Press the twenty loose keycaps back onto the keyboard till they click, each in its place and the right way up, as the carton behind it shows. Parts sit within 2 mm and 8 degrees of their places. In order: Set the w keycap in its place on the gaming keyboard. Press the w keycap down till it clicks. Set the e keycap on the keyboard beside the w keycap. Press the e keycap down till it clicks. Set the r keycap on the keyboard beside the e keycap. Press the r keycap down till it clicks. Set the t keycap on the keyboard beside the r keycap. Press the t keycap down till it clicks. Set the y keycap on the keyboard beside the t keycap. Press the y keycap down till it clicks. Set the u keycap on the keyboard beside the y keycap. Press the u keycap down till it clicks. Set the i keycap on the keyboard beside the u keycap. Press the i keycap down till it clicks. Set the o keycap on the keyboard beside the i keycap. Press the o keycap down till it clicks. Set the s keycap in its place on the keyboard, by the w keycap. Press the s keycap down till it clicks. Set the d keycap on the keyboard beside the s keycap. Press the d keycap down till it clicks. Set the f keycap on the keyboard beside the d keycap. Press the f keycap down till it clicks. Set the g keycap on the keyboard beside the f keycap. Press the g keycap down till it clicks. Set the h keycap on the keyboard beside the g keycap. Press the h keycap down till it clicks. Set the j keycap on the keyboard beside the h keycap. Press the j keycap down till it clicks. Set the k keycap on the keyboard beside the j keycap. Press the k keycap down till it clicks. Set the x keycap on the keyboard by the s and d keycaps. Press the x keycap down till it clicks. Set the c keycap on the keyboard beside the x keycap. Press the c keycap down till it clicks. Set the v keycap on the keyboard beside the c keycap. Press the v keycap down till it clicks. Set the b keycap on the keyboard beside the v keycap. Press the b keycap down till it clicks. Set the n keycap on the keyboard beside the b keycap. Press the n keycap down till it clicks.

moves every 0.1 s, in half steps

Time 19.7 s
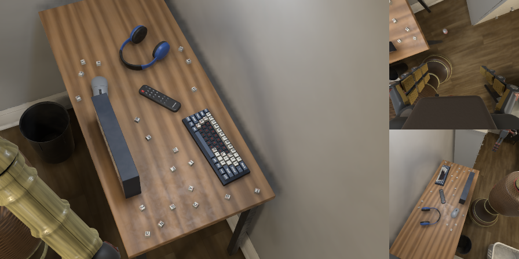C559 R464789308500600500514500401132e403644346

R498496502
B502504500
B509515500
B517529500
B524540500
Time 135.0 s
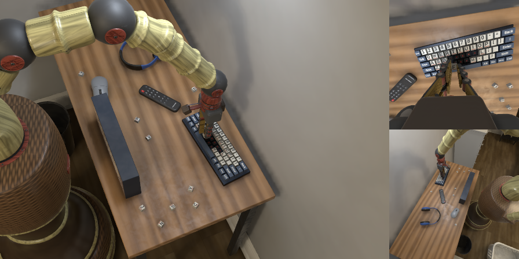C559 R527833454500600500538500408015e459686434

R518502518502472498500
R507502505
R500502498500498498500
hold
hold
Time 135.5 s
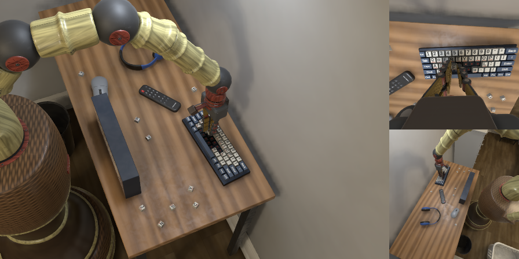C559 R529834457501600500550500413015e460688435

hold
R498502498
R498508498
R496510498
R498508500
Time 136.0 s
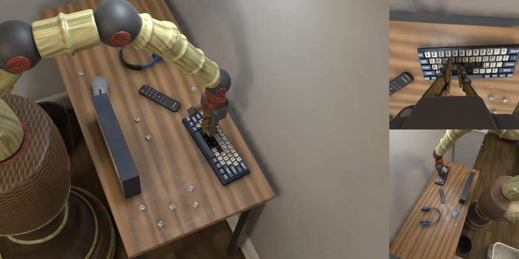C559 R529837457501600500550500413015e461689435

R498504500
R498502498500500500505
hold
hold
hold
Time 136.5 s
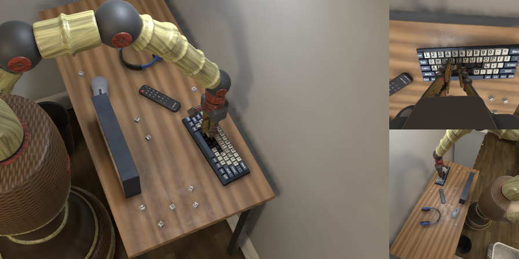C559 R529838457501600500550500413020e461690435

hold
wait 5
R498494498
R498490498500500500480
hold
hold
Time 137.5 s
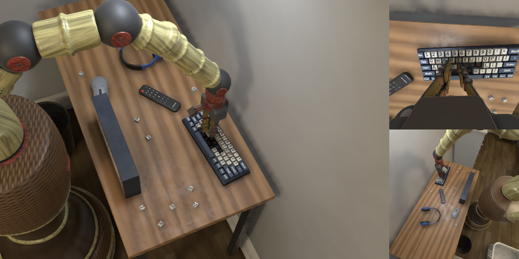C559 R529837457501600500550500413017e461690435

hold
R498496500
hold
hold
R496504498
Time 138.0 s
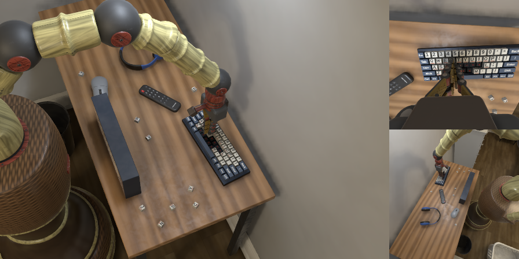C559 R529837457501600500550500413000e461690435

R497512496
R495518495
R493518495
R490524497
R489530495
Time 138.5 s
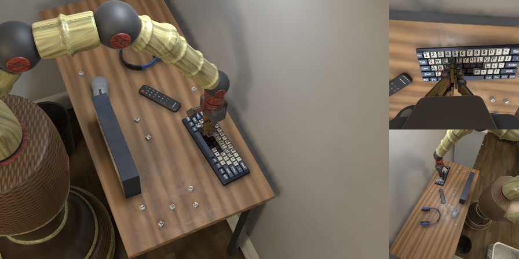C559 R529838457502600500550500413000e462691435

R489532495
hold
hold
R492518497
R496504498500500502500
